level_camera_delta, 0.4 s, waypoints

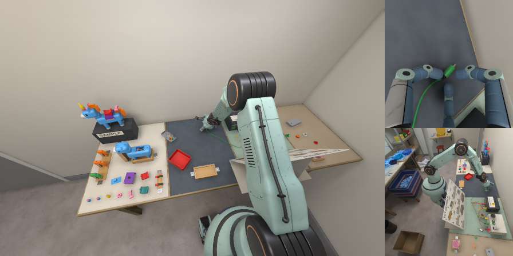R 97 730 610, -15 86 48, 70 -25 67, 26, tips 0 -21 133, 18 11 133, -18 10 132. Base. Camera 748, 0 78 62, 100 0 0

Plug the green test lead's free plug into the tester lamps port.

R501519501500500500501t500500500i500500500m500500500 B500500500
